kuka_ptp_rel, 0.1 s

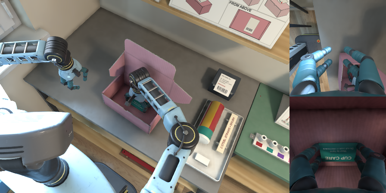R joints 84 3 -96 70 -94 82 158, 488 44 18, 0 0 -100, 2 100 0, 85, tips 18 -50 131, 19 52 131, -19 52 132, -19 -50 132. L joints 112 81 -94 137 -81 95 56, 356 269 176, 14 0 -99, 99 1 14, 29, tips 19 22 131, 19 -23 131, -19 -22 131, -19 22 131. Torso joints 605. Base. Camera 89 -206 940, 42 23 -88, 56 -83 5

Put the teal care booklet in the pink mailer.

R: GRIP(84.6)
R: SET_thumb({thumb_x 0.0, thumb_y -10.4, thumb_z -0.4})
R: SET_index({index_x 0.0, index_y 15.3, index_z -0.9})
R: SET_middle({middle_x 0.0, middle_y 13.7, middle_z -0.9})
R: SET_ring({ring_x 0.0, ring_y -15.1, ring_z -0.7})
L: GRIP(28.9)
